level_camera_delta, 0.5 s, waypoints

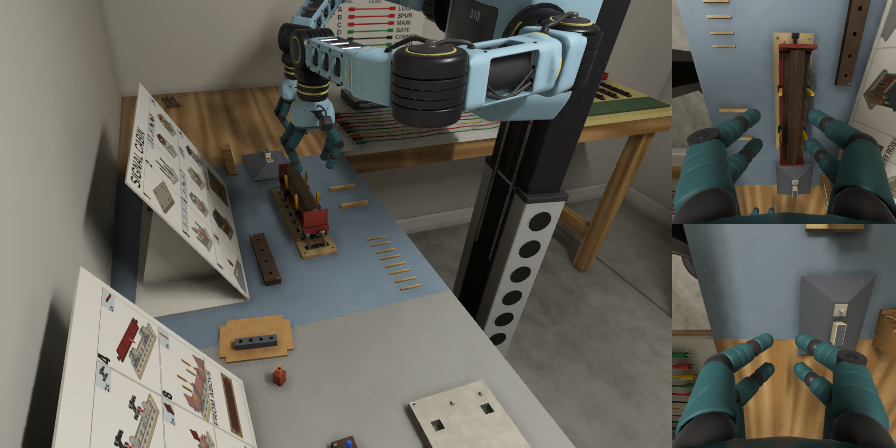R -82 488 1125, 0 100 0, -94 0 -35, 22, tips 19 -19 131, 19 19 131, -19 19 131, -19 -19 131. L -31 434 837, 0 100 0, -94 0 -33, 49, tips 19 32 131, 19 -32 131, -19 -33 131, -19 33 131. Base. Camera 588, 3 58 82, 100 -4 0

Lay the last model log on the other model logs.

R501499499500500500499t500501500i500500500m500500500r500501500 L594447453500500499501t500500500i500500500m500499500r500501500 B500500500
